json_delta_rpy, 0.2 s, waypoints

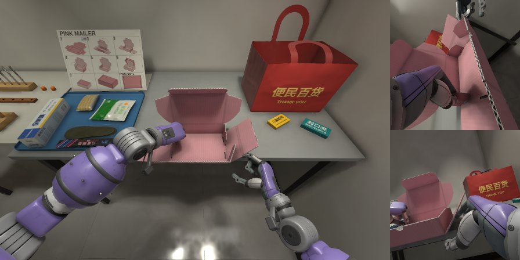R 429 -152 792, 59 66 -46, 79 -37 49, 39, tips 15 9 124, 14 84 126, 6 44 74, -10 40 66. L 551 77 801, 60 9 -79, -35 92 -16, 0, tips 10 -41 123, 17 -51 126, 7 -45 62, -11 -43 56. Base. Head 0 49. Camera 177 0 1264, 66 0 -75, 0 -100 0

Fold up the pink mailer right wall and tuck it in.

{"right": {"position": {"x": 3.7, "y": 15.8, "z": 27.9}, "rotation": {"roll": -10.1, "pitch": -4.1, "yaw": -5.7}, "thumb": {"thumb_x": 0.0, "thumb_y": 0.1, "thumb_z": 0.0}, "index": {"index_x": 1.2, "index_y": 0.4, "index_z": -0.4}, "middle": {"middle_x": -0.1, "middle_y": 0.1, "middle_z": 0.0}, "ring": {"ring_x": 0.0, "ring_y": 0.1, "ring_z": -0.4}}, "left": {"position": {"x": -0.4, "y": 1.2, "z": -12.3}, "rotation": {"roll": 0.6, "pitch": 1.1, "yaw": 0.0}, "thumb": {"thumb_x": 10.3, "thumb_y": -32.9, "thumb_z": -17.3}, "index": {"index_x": 8.0, "index_y": 35.1, "index_z": -21.0}, "middle": {"middle_x": 0.0, "middle_y": 0.0, "middle_z": -0.1}, "ring": {"ring_x": 0.0, "ring_y": 0.0, "ring_z": -0.1}}, "base": {"forward": 0.7, "left": 0.0, "turn_left": 0.0}, "head": {"pan": -0.4, "tilt": 0.2}}
